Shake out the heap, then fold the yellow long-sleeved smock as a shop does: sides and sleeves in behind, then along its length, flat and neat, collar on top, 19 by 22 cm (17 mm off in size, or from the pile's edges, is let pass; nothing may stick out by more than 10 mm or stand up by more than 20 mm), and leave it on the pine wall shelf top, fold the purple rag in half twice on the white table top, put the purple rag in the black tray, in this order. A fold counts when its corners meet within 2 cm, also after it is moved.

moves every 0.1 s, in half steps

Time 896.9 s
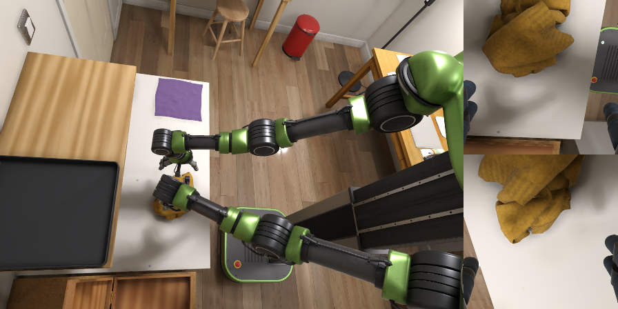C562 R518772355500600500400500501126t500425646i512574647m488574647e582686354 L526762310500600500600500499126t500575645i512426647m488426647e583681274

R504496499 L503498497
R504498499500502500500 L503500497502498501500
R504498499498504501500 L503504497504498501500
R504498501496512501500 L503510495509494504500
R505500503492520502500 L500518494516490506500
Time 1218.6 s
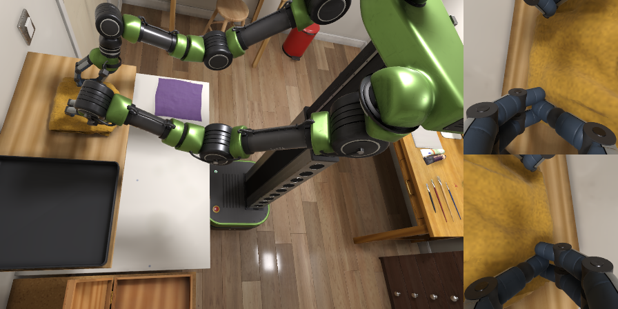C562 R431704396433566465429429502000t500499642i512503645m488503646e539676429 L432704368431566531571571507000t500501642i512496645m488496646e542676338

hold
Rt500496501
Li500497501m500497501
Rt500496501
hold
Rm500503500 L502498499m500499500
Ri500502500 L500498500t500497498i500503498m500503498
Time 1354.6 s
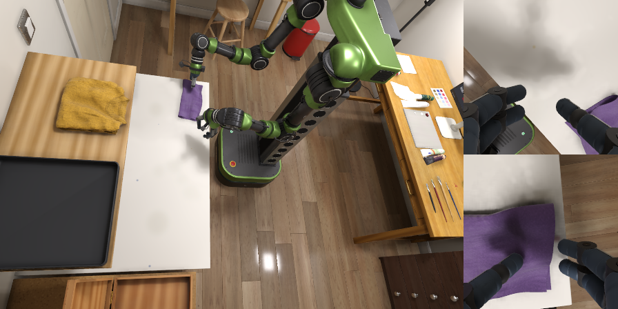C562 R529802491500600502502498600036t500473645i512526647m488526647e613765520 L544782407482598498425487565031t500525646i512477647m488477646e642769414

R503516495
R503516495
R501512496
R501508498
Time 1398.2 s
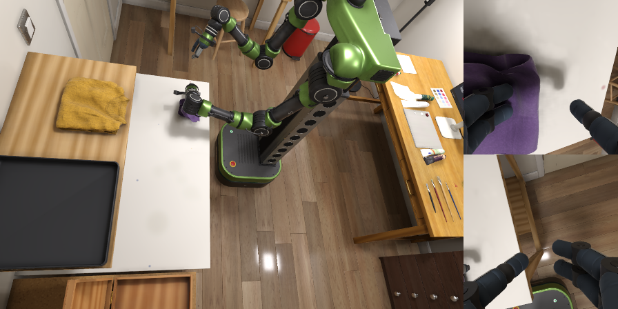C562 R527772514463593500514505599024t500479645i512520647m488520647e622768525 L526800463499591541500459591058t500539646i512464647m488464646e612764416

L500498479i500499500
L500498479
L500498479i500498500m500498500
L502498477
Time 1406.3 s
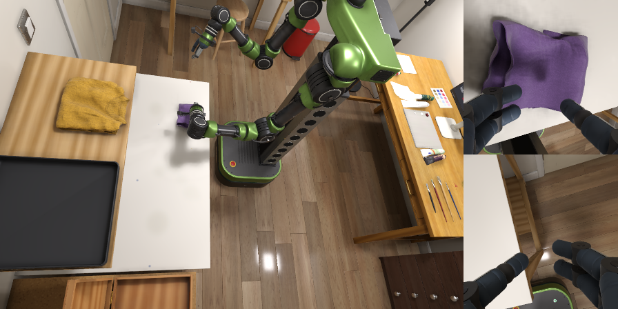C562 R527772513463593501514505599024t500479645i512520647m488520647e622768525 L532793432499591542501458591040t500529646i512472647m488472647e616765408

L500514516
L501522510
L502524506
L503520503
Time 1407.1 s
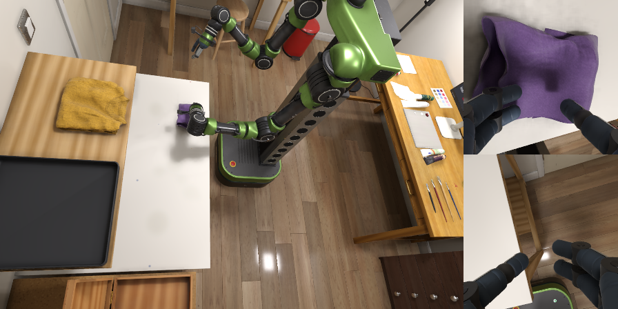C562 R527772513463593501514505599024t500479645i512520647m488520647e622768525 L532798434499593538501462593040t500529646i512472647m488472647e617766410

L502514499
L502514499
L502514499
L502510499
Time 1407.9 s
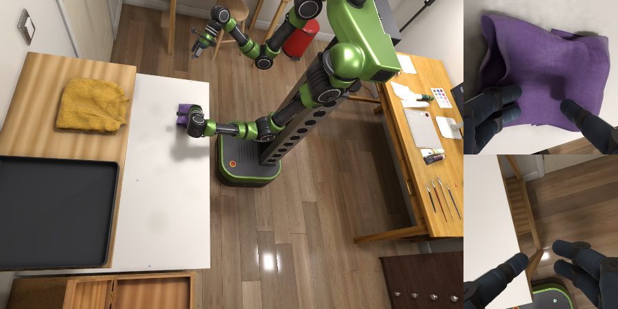C562 R527772513463593501514505599024t500479645i512520647m488520647e622768525 L531801434499593538501462593040t500529646i512472647m488472646e617766409

L492500492
L492500492
L492498492
L492498492
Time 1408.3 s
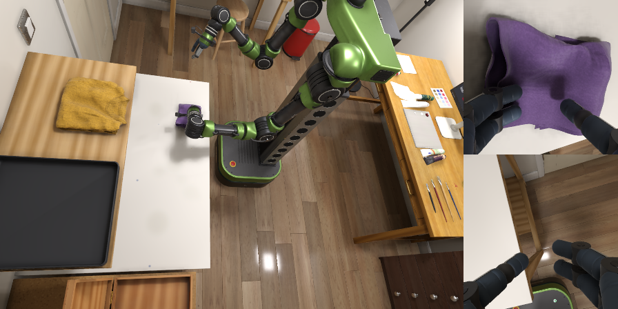C562 R527772513463593500514505599024t500479645i512520647m488520647e622768525 L530802433499593538501462593039t500529646i512473647m488473646e615765409

L492498492m500498501
L492500492
L494500493m500499500
L495500495m500499500
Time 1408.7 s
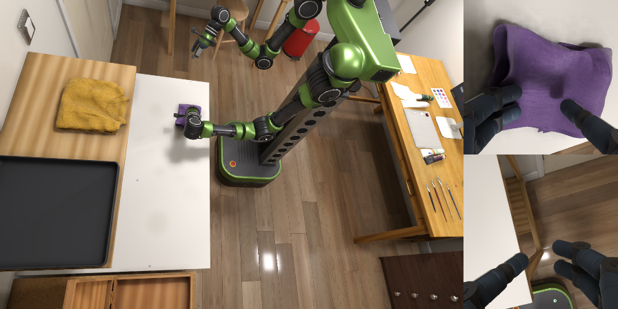C562 R527772513463593501514505599024t500479645i512520647m488520647e622768525 L528802431499593538501462593039t500529646i512473647m488473647e614765408

L497498497
Lm500498500
hold
hold
L502494499
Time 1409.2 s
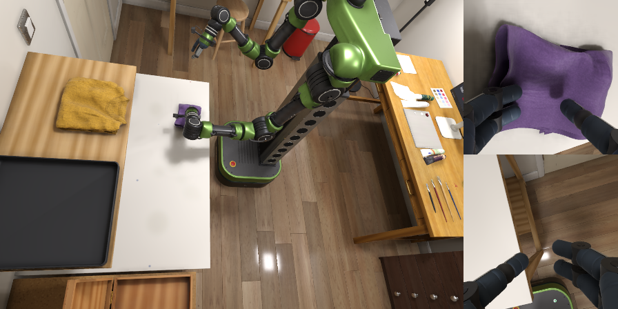C562 R527772513463593501514505599024t500479645i512520647m488520647e622768525 L528801431499593538501462593040t500529646i512473647m488472646e613765408

L502488499
L502478499
L500470500m500501500
L500466500
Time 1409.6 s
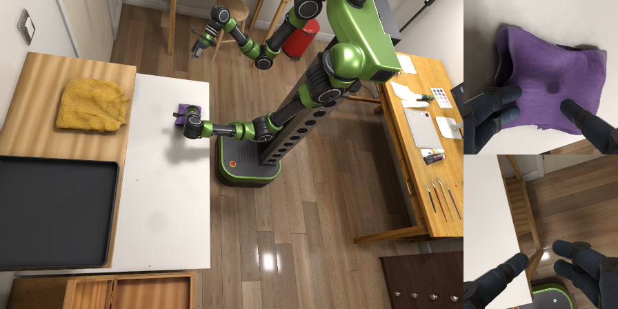C562 R527772513463593501514505599024t500479645i512520647m488520647e622768525 L528799431499593538501462593040t500529646i512472647m488471646e613765408

L502468499
L503472497504500501500
L505478495508500500500
L506482486515500500500
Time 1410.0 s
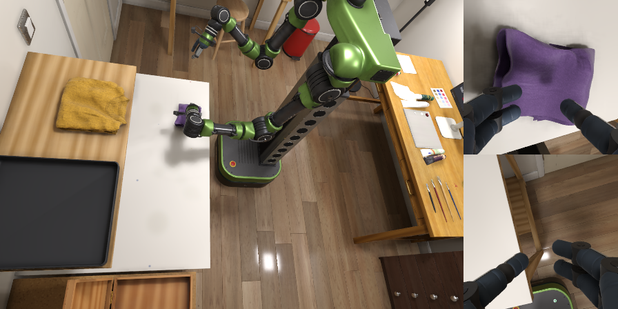C562 R527772513463593500514505599024t500479645i512520647m488520647e622768525 L528794431499592539501461592040t500529646i512472647m488472646e612764408

L508484477517500502500
L510486470519502501500
L513488463521502500500
L512492461521502500500
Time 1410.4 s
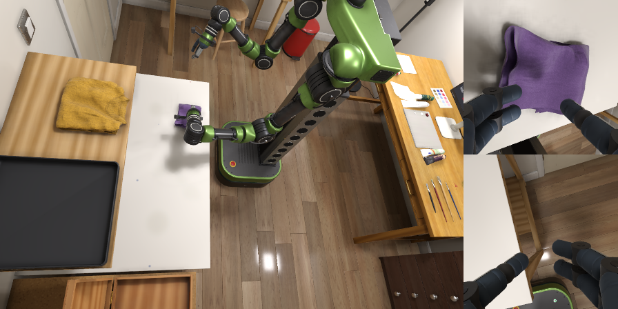C562 R527772513463593500514505599024t500479645i512520647m488520647e622768525 L529792426499587549501451587040t500529646i512472647m488472646e612764406

L514494461521502502500
L513496465521500502500
L512500468521500502500
L509508473523500500500
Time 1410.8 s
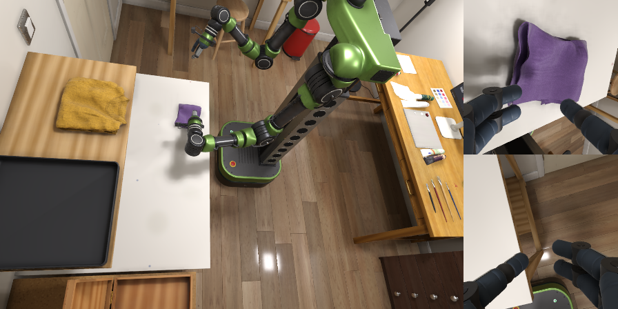C562 R527772513463593501514505599024t500479645i512520647m488520647e622768525 L531791420498581559502441581040t500529646i512472647m488472646e613764403

L508516475523500500500
L508524477523500500500
L509530481521500500500
L508526485517500502500
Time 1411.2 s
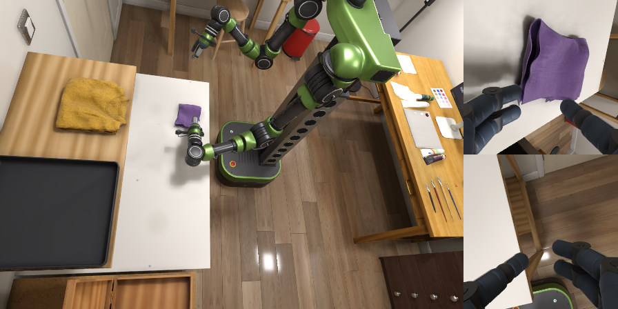C562 R527772513463593501514505599024t500479645i512520647m488520647e622768525 L532794417498572569502431572040t500529646i512472647m488472646e612763400

L506520490513500501500
hold
hold
hold
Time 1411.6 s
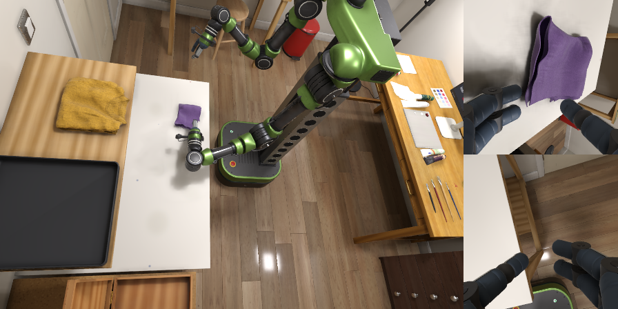C562 R527772513463593501514505599024t500479645i512520647m488520647e622768525 L532797415498568573503427568040t500529646i512472647m488472646e611763399

hold
L499500502
L496502501
L489506505
L485508506
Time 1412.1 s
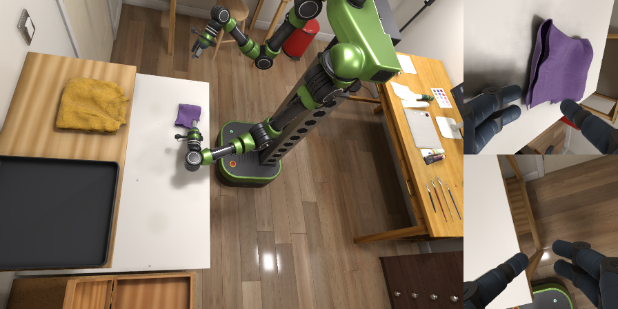C562 R527772513463593501514505599024t500479645i512520647m488520647e622768525 L531798416498568573502427568040t500529646i512472647m488472646e610763399

L482508511
L485506513
L490506517
L493504519
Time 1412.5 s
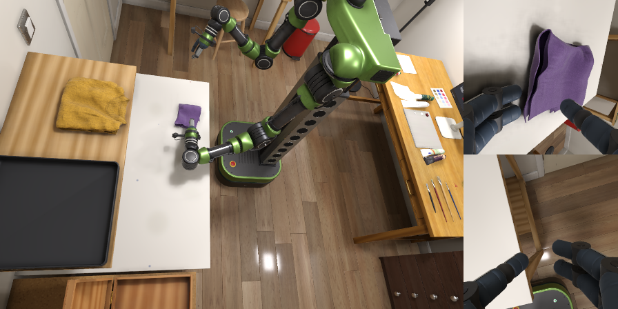C562 R527772513463593501514505599024t500479645i512520647m488520647e622768525 L529799418498568573502427568040t500529646i512472647m488472646e608762399

L496502522
L496500524
L499500525
L501500525
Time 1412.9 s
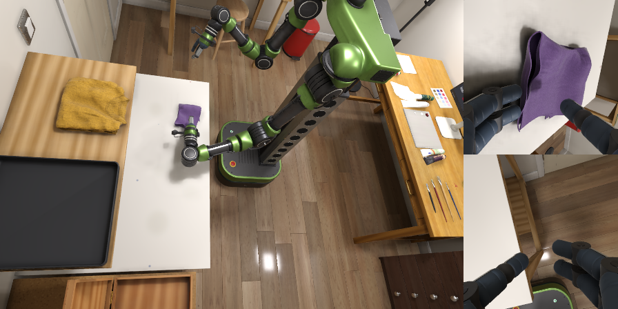C562 R527772513463593501514505599024t500479645i512520647m488520647e622768525 L528800422498568573502427568040t500529646i512472647m488472646e608762400

L501500527
L501498525
L501498525
L501498525
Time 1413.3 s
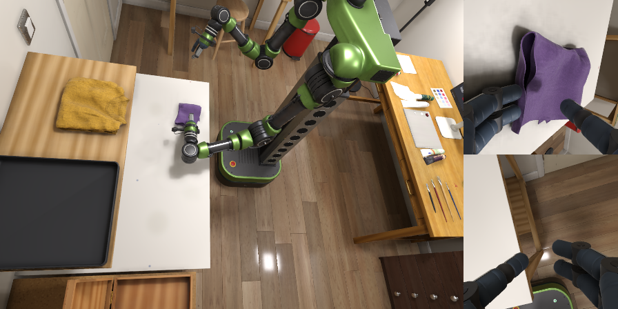C562 R527772513463593501514505599024t500479645i512520647m488520647e622768525 L528800425498568573503427568040t500529646i512472647m488472646e609763402

L501498520
L502498514
L502498508
hold
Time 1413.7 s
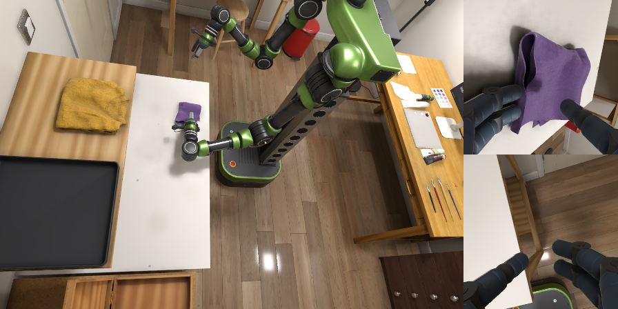C562 R527772513463593501514505599024t500479645i512520647m488520647e622768525 L528800428498568573502427568040t500529646i512472647m488472646e610763403

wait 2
L503498503
hold
L506498507
L507498510
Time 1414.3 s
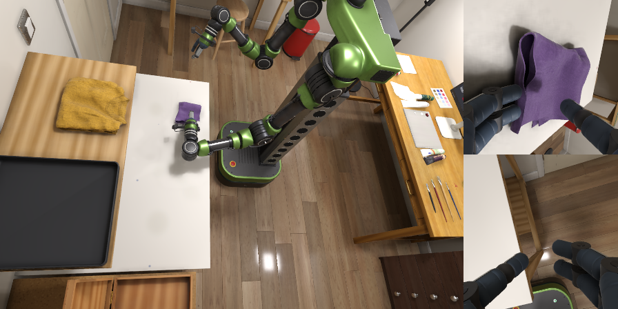C562 R527772513463593501514505599024t500479645i512520647m488520647e622768525 L528799429498568573502427568040t500529646i512472647m488472646e610763403

L508496514
L508496514
L508496514
L508496512
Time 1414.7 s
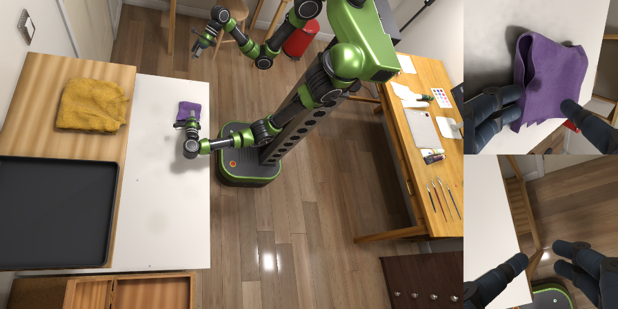C562 R527772513463593501514505599024t500479645i512520647m488520647e622768525 L529799431498568573502427568040t500529646i512472647m488472646e612764404

L510496512
L510496512
L509498510
L507498509
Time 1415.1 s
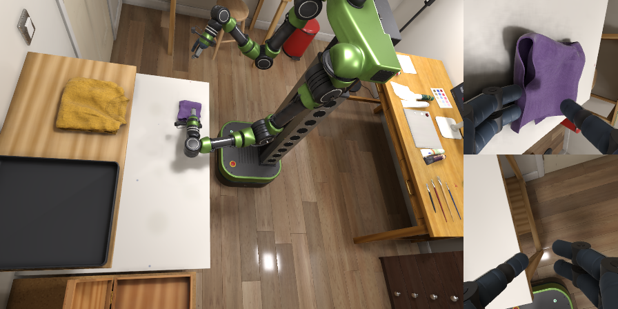C562 R527772513463593501514505599024t500479645i512520647m488520647e622768525 L530799433498568573502427568040t500529646i512472647m488472646e613764405

L504498505
hold
hold
hold
R504500499502498501500i500499500m500499500
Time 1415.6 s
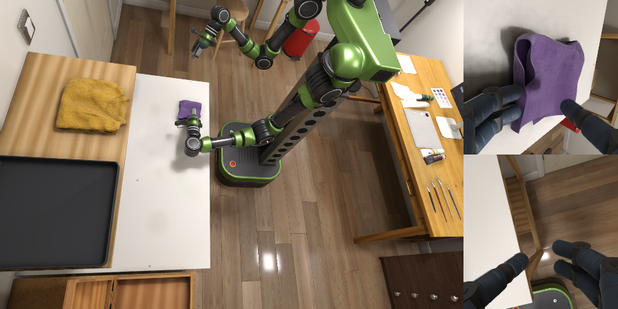C562 R527772513463593501514505599024t500479645i512520647m488520647e622768525 L530799433498568573502427568040t500529646i512472647m488472646e614765405

R507502496503494503500t500507498i500494498m500494498
R514506490505486505500t500502500i500497500m500497500
R520510482508480508500t500506498i500495498m500495498
R525514477513474509500t500515494i500488496m500487496
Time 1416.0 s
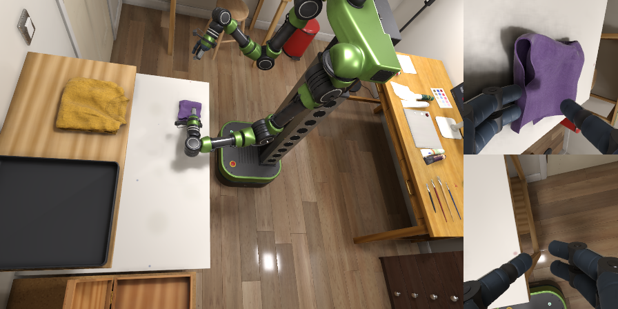C562 R529773512460592501506501600014t500484644i512515645m488516645e624768524 L530799433498568573502427568040t500529646i512472647m488472646e614765405

R527518472515470510500t500501500i500499500m500499500
R529520471516466512500t500507498i500494499m500494499
R531520469516466512500t500492504i500506503m500506503
R530520467516466512500
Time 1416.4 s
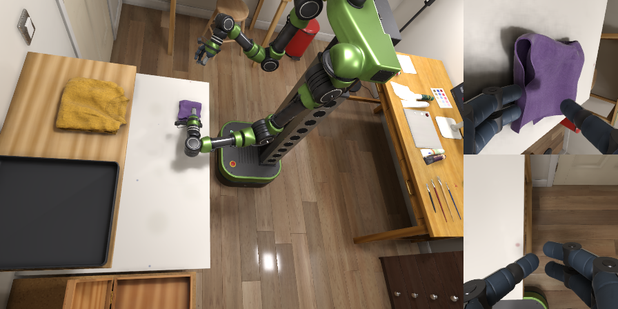C562 R533777507454589501487492599007t500487643i512512645m488512645e630769524 L530799433498568573502427568040t500529646i512472647m488472646e614764405

R528518465516466512500i500505502
R527520463515464510500
R525520464515464510500
R525520464515464510500
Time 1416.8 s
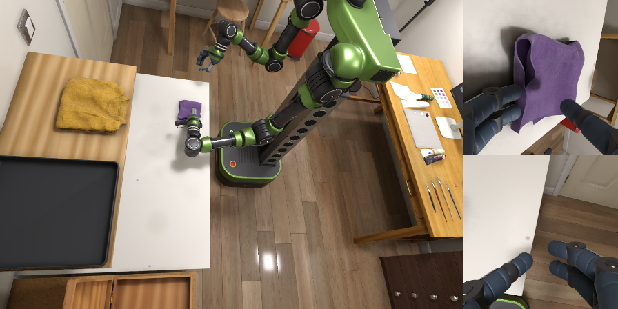C562 R537780500448586500469482593015t500483645i512516647m488516647e636769523 L530799433498568573502427568040t500529646i512472647m488472646e613764405

R525520462516466512500
R525520462516466512500
R522520461516466512500
R520520459516466512500
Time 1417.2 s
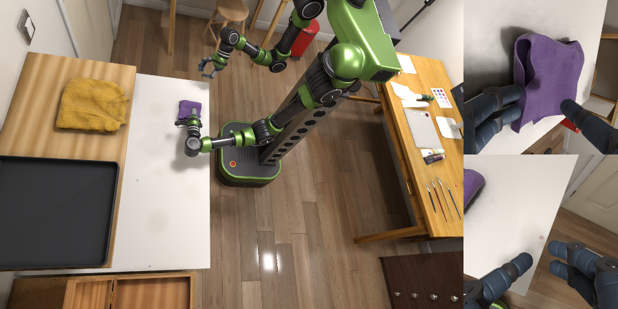C562 R540783494443582497453471583015t500483645i512516647m488516647e641769524 L530799433498568573502427568040t500529646i512472647m488472646e613764405

R520520459516466512500
R517520458513464511500
R517520458515464510500
R515520458516466512500
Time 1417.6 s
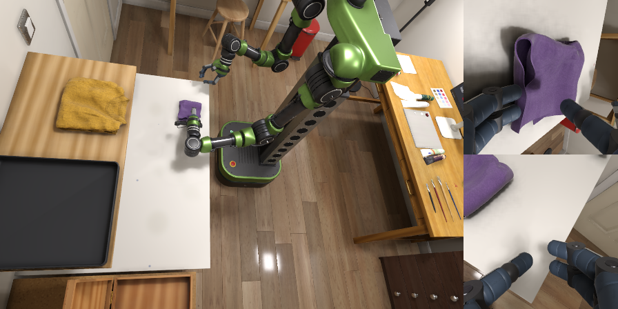C562 R543787487439579492440460569015t500483645i512516647m488516647e643769525 L530799433498568573502427568040t500529646i512472647m488472646e613764405

R515520458516466514500
R515520456517468516500
R514520455517470516500
R514520453519470517500
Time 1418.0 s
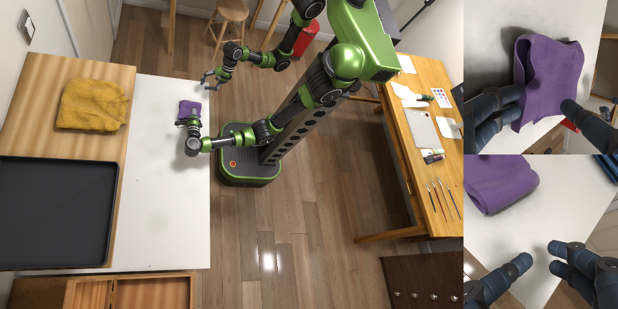C562 R545790479434574488433448553015t500483645i512516647m488516647e645769526 L530799433498568573502427568040t500529646i512472647m488472646e613764405

R513520451520472519500
R513520449520472519500
R513522449520472519500
R510522447520470519500
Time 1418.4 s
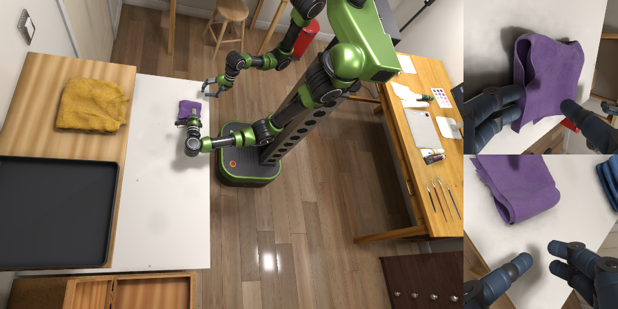C562 R546794471428568485432436535015t500483645i512516647m488516647e646768528 L530799433498568573502427568040t500529646i512472647m488472646e613764405

R510520447520470519500
R510520445518470520500
R509520443518472520500
R506520448517474518500
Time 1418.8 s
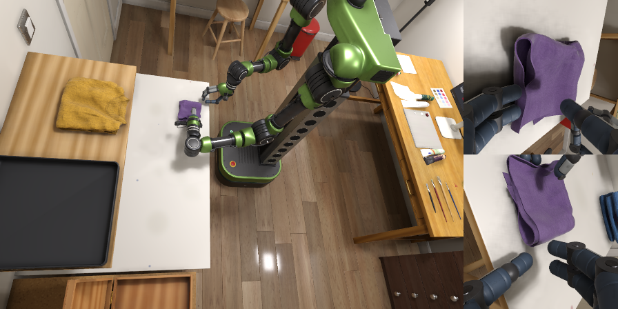C562 R547797462423561480436425516015t500483645i512516647m488516647e644769529 L530799433498568573502427568040t500529646i512472647m488472646e613764405

R506516453517476516500
R505512465511482511500
R504508476508488508500
R503504487
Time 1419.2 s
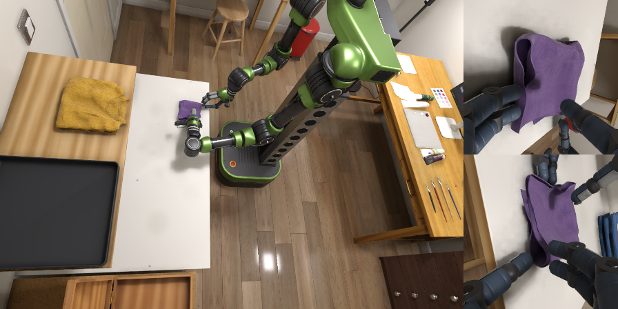C562 R548799456422558477440420505015t500483645i512516647m488516647e643769528 L530799433498568573502427568040t500529646i512472647m488472646e613764405

hold
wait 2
R501498502t500497500i500503500m500503500
R497498503
R491500507i500503500
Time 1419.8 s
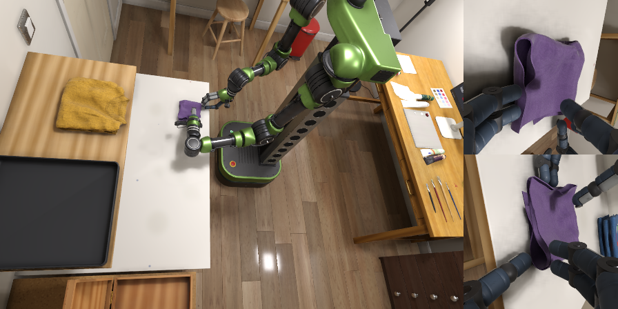C562 R548799455422558477440420504019t500481645i512517647m488518647e642769528 L530799433498568573502427568040t500529646i512472647m488472646e613764405

R488500510
R484500509m500501500
R483500507
R481500505
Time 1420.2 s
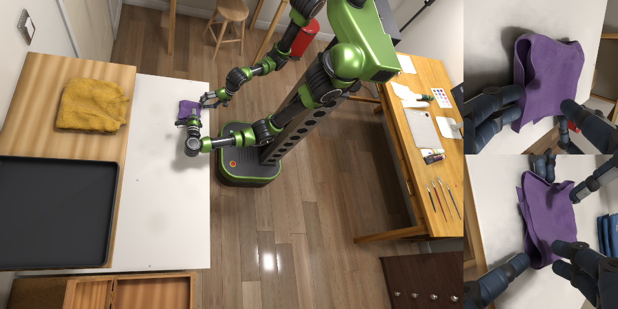C562 R545800456422558476440420504021t500480645i512519647m488519647e641769527 L530799433498568573502427568040t500529646i512472647m488472646e613764405

R480500503
R478498502
R477498500
R477498500
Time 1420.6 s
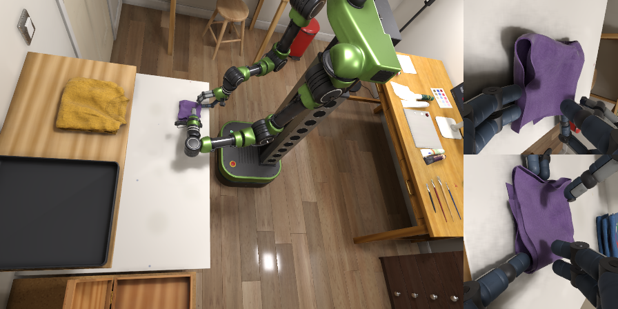C562 R541800457422558476440420504021t500480645i512519647m488519647e640769525 L530799433498568573502427568040t500529646i512472647m488472646e613764405

R477500500
R479498500
R483500498
R487502499
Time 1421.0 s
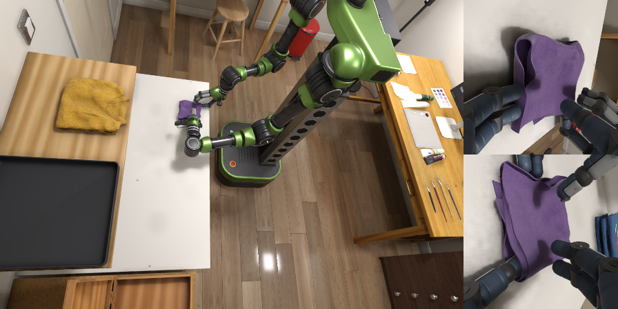C562 R537800456422558477440420504021t500480645i512519647m488519647e637769523 L530799433498568573502427568040t500529646i512472647m488472646e613764405

R491504498
R495504497
R499506496
hold
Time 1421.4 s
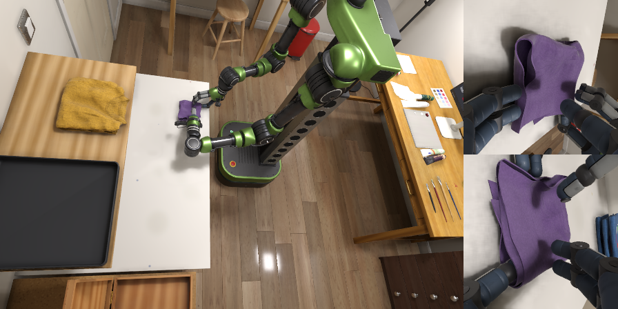C562 R536801456422558477440420504021t500480645i512519647m488519647e636769522 L530799433498568573502427568040t500529646i512472647m488472646e613764405

hold
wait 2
Rt500499501
R501498496t500498501
R500498494
